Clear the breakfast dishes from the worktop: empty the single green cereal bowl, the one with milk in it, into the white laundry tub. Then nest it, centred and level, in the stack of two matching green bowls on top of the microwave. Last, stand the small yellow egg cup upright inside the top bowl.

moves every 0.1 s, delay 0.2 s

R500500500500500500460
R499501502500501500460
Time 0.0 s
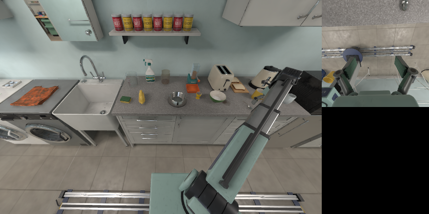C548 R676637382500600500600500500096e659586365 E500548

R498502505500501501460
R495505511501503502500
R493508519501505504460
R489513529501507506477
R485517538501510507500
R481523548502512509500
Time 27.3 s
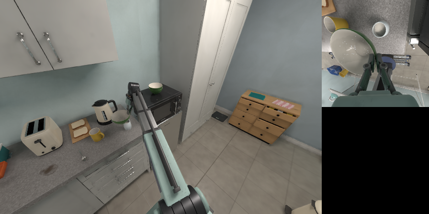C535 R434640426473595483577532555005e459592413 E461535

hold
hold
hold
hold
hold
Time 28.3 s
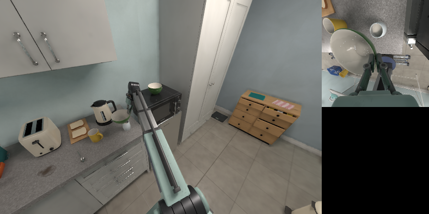C535 R435638427473595484578532554005e460590414 E461535

R528449527499512500500
R534442534498515500500
R540439541498517500500
R544441549498518501500
R548445555498518501500
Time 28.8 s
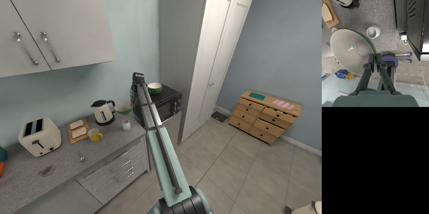C535 R445620438470595487586532540005e469574423 E461535

R550454561498519500500
R552462565498519500500
R553472569498519500500
R554479572499518500500
R554485574499518500500
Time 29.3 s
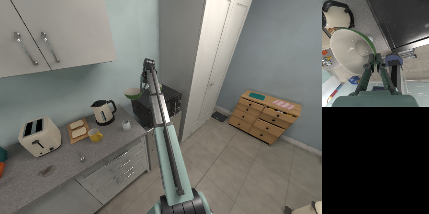C535 R464603461468594492593533517005e487558443 E461535

R554489575499518500500
R553491575499517500500
R552493574499516501500
R549498571499514501500
R545502566499511501500
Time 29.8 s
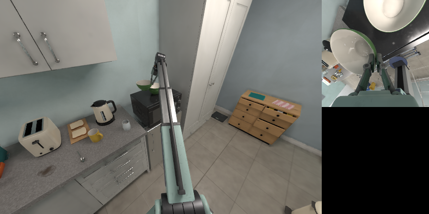C535 R484598490467594498594533495005e505553468 E461535

R539507558500508500500
R533509549
R524509537
R516507525
R509504514
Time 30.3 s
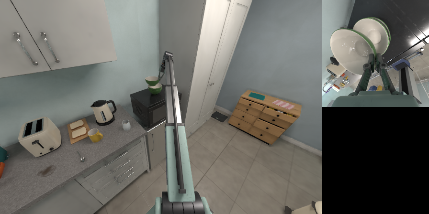C535 R497600511466594501593533485005e516554485 E461535

hold
hold
hold
hold
R501502499
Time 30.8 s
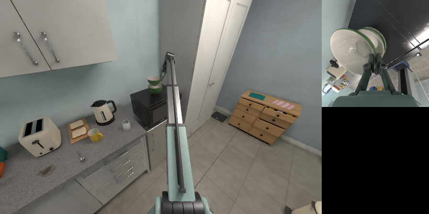C535 R501601516467594501593533484005e520556491 E461535

R502506497502500500500
R503513494504500499500
R504520491505500499500
R503525492504500499500
R502526495
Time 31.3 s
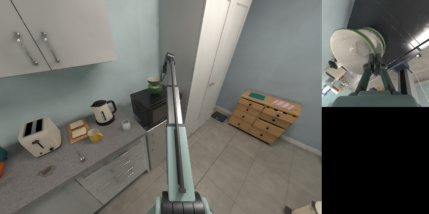C535 R501605514468595504593533485005e520559488 E461535

R501522498
R500516499
R500511499
R500509499
hold
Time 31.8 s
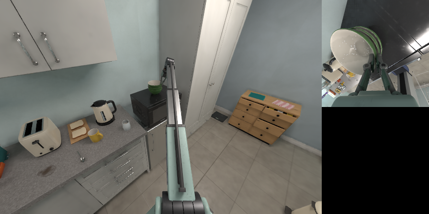C535 R502613513468595506594532486005e520566486 E461535

hold
hold
hold
hold
hold
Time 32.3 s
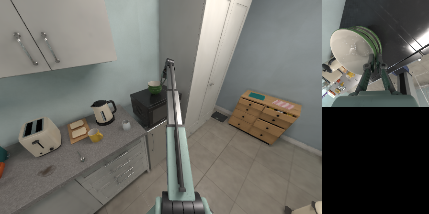C535 R502614513468595506594532486005e520567486 E461535

R500500500
hold
hold
hold
hold
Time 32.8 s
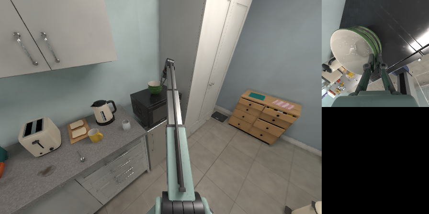C535 R502614513468595506594532486005e520567485 E461535

hold
hold
hold
hold
R500501500500500500540
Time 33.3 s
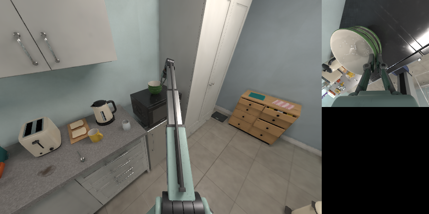C535 R502614513468595506594532486005e520567485 E461535

R500502500500500500540
R500503501500500500540
R500503501501500500540
R500501500501500500540
R500500500500500500528
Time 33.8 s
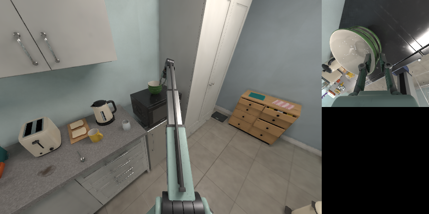C535 R502614513469595506594532486046e520567485 E461535

hold
hold
hold
hold
hold
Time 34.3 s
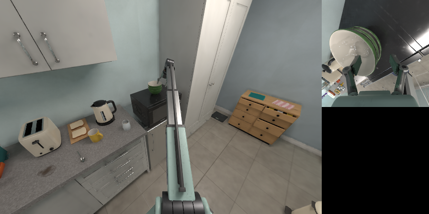C535 R502614513469595506594532486075e520567486 E461535

hold
R501498499
R502493499
R505484498
R508472496
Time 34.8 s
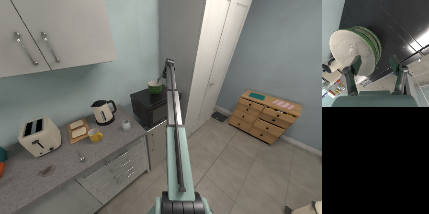C535 R502614513469595506594532486075e520567485 E461535

R507464491
R502460484501498500500
R491466473501497500500
R478477461502495500500
R464488449502494500500
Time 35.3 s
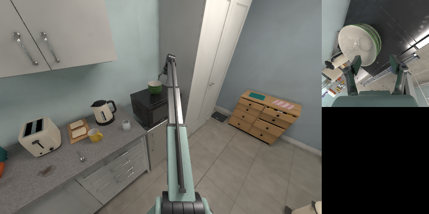C535 R504602509469595506594532487075e521556482 E461535

R453497439502492499500
R447501433502491499500
R443503431502490499500
R441505430503490499500
R439507431503490499500
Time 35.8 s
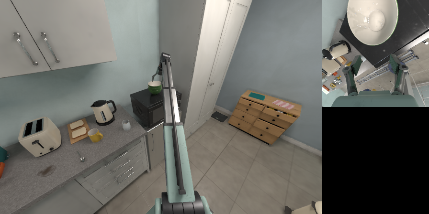C535 R487599487469595506595531498075e507554460 E461535

R437509433503490500500
R436510434503489500500
R434512437503488500500
R433514438503488499500
R431517441503487499500
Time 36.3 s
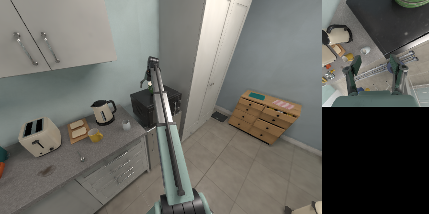C535 R463603461469595506595530512075e486558435 E461535

R430519443503487499500
R429520444503487499500
R429520445503487499500
R428520445503487499500
R428521446503487500500
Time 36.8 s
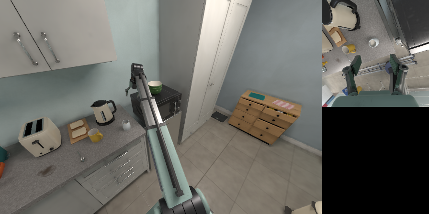C535 R436610438470595505592528529075e462565414 E461535

R428521446503486500500
R428521446504486500500
R428521447504486499500
R428522446504487499500
R428521447504487499500
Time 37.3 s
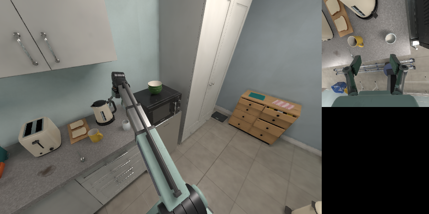C535 R409618417470595504585525547075e439572396 E461535

R428521446503487499500
R428521446503486499500
R428522446503486499500
R428521446503486500500
R428521446504486500500
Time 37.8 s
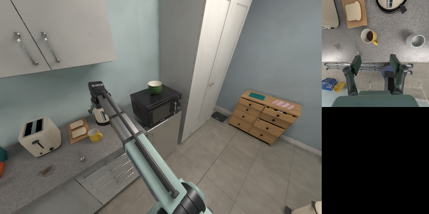C535 R384625399471596503577521561075e419578381 E461535

R428521446504487500500
R427521447504487499500
R427521446503487499500
R428521447503486499500
R428521446503486500500
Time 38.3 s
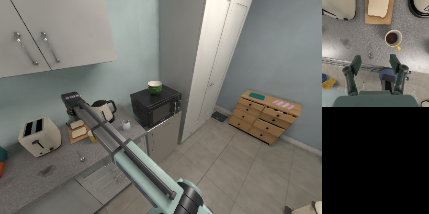C535 R353634376472596503564516576075e389586361 E461535

R428521446503486500500
R428522446504487499500
R427521446504487499500
R428521446504487499500
R428521446503486500500
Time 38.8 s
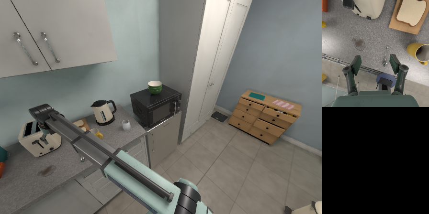C535 R326642355473596503549511586075e364593343 E461535

R428522446503486500500
R428523446503487499500
R428524446503488499500
R429524445503488499500
R430526445503488499500
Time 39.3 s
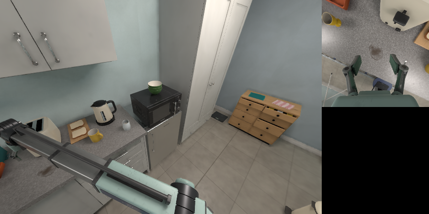C535 R298651334474596503533507594075e337600326 E461535

R431527445503488500500
R432528446503489500500
R435528447503490500500
R441525452503491500500
R450523458502492500500
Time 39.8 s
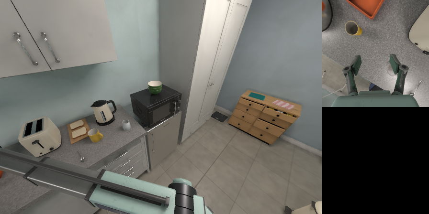C535 R274660315474597503520503598075e316607311 E461535

R460518467501494500500
R471513477501496500500
R482508485
R491505492
R496502496500499500500
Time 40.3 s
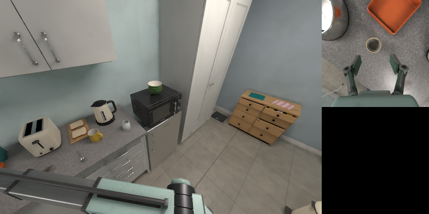C535 R257668301474597503511500599075e296615296 E461535

hold
hold
R500500500
hold
R499501501
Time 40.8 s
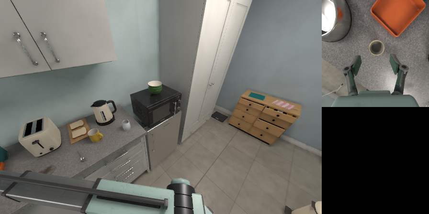C535 R256669300474597503510500599075e295615296 E461535

R497504501
R493510502
R489517503
R486522504
R486523504
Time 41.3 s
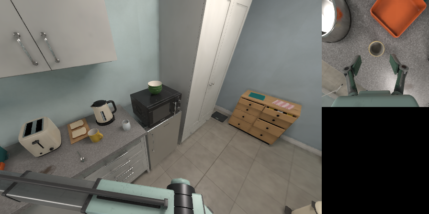C535 R254671300474597503510500599075e294617296 E461535

R488522503
R491521503
R493520502
R494518502
R496513501
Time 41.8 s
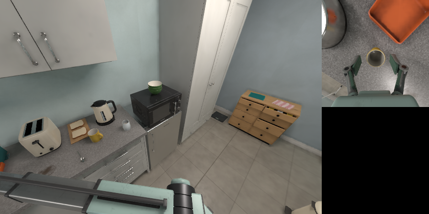C535 R250679301474597503510500599075e289625297 E461535

hold
R499503500
hold
hold
R500501500499500500466
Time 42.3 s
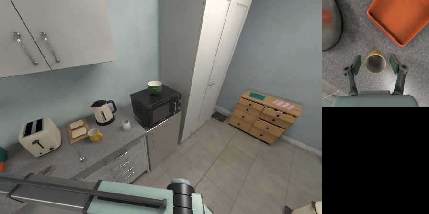C535 R249683302474597503510500599075e288628297 E461535

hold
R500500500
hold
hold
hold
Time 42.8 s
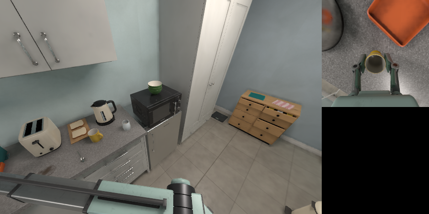C535 R249683302474597502510501599047e288628298 E461535

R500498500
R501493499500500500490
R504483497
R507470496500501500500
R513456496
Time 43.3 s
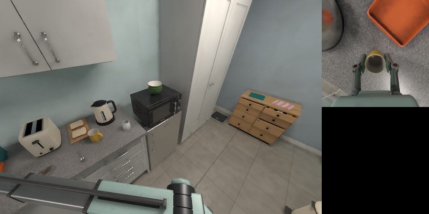C535 R249681301474597502510501599047e288626298 E461535

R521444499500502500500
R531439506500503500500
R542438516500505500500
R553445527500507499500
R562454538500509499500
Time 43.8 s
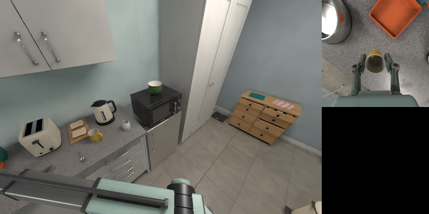C535 R257661302474597503513501599049e297609298 E461535

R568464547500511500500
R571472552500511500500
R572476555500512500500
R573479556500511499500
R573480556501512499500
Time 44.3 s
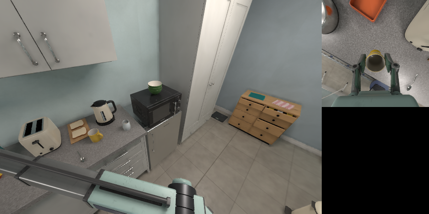C535 R282647319475597506526501597048e321596311 E461535

R573480557501512499500
R573479556501512500500
R573480556500511500500
R573479556500511500500
R574480556500512499500
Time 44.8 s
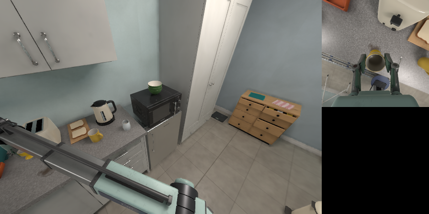C535 R310639341476597510541500591047e347589328 E461535

R574480556500512499500
R573479556500512500500
R573480556500512500500
R573480557500512500500
R573480556501512499500
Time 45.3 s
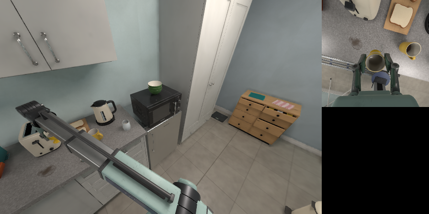C535 R338631363478597513554501584047e372583345 E461535

R573480556501511499500
R573479556501511499500
R573479556500512500500
R573480557500512500500
R573479557500512500500
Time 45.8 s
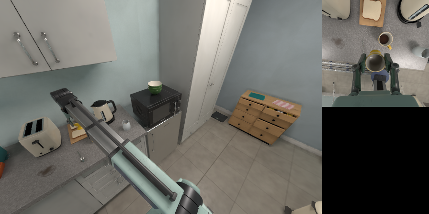C535 R366623385481597517567500575047e396576362 E461535

R573480557500512499500
R572480558500512499500
R572479558500512499500
R572480558501511499500
R572479558501511500500
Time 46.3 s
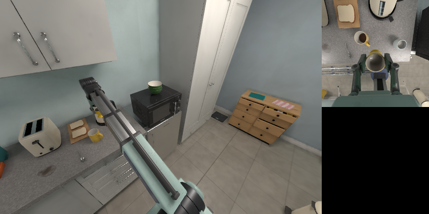C535 R394615407484597519578501563047e419570380 E461535

R572479558501511500500
R571479559500512500500
R571480559500512499500
R571480560500512499500
R571479559500512499500
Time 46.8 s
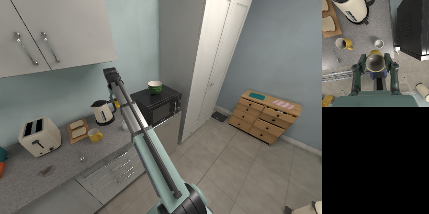C535 R421608430487597521586501551047e441563399 E461535

R570479560500512500500
R570480560501512500500
R569481562501511500500
R567483564501511499500
R564485568500511499500
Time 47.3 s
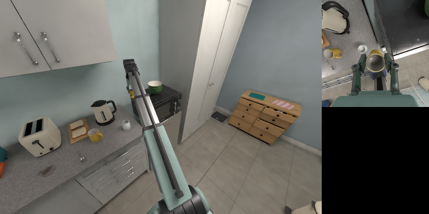C535 R447600454490597523593501537047e461555419 E461535

R559489572500511499500
R555492576500510500500
R550495579500509500500
R545498582500508500500
R538502582501507499500
